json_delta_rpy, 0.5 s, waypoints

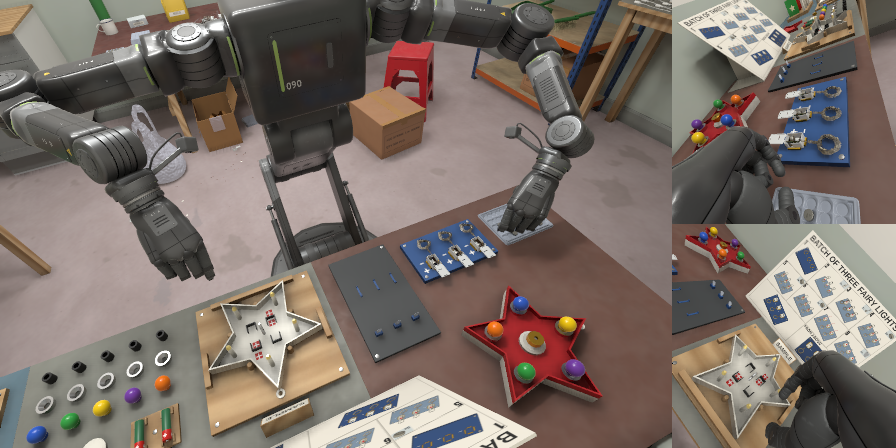R 397 -328 952, 0 0 -100, 94 34 0, 17, tips 15 24 124, 15 69 125, 7 43 74, -10 40 66, -21 39 60. L 456 302 813, -8 -17 -98, -55 83 -10, 4, tips 17 -33 106, 18 -61 107, 7 -43 74, -10 -41 66, -22 -39 60. Base. Camera 817 -205 1420, -65 20 -74, 37 93 -8

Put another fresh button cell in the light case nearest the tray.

{"right": {"position": {"x": 0.1, "y": 0.2, "z": 0.0}, "thumb": {"thumb_x": 0.3, "thumb_y": 0.4, "thumb_z": 0.0}, "index": {"index_x": 0.0, "index_y": -0.1, "index_z": 0.0}, "middle": {"middle_x": 0.0, "middle_y": 0.1, "middle_z": 0.2}, "ring": {"ring_x": 0.0, "ring_y": 0.0, "ring_z": 0.1}, "little": {"little_x": 0.2, "little_y": 0.0, "little_z": 0.0}}, "left": {"position": {"x": -10.0, "y": 87.9, "z": -13.6}, "rotation": {"roll": 6.5, "pitch": -5.9, "yaw": -30.7}, "thumb": {"thumb_x": 0.0, "thumb_y": 0.2, "thumb_z": 0.0}, "index": {"index_x": -0.3, "index_y": -0.1, "index_z": -0.1}, "middle": {"middle_x": 0.0, "middle_y": 0.0, "middle_z": 0.1}, "ring": {"ring_x": 0.0, "ring_y": -0.1, "ring_z": 0.1}, "little": {"little_x": 0.2, "little_y": 0.1, "little_z": 0.0}}, "base": {"forward": 0.1, "left": -0.1, "turn_left": 0.0}}
